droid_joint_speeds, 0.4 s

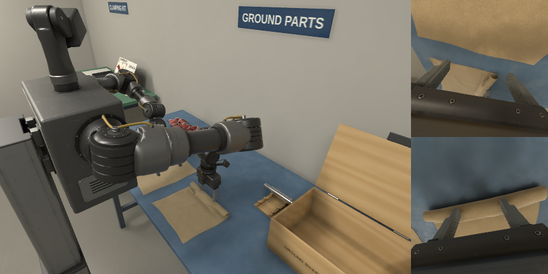R joints 82 9 -116 94 -63 -10 -5, 463 -87 42, 1 0 -100, -1 -100 0, 79. L joints 79 38 -114 119 -41 -15 70, 398 132 79, 0 -43 -90, 100 -1 0, 110. Torso joints 865. Base. Camera -59 -743 803, 53 69 -49, 78 -62 -1

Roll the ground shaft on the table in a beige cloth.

[-0.02, 0.01, 0.01, 0.15, -0.03, -0.09, 0.12, 0.28, 0.00, 0.00, 0.00, 0.00, 0.00, 0.00, 0.00, 0.00, 0.000, 0.000, 0.000, 0.000]
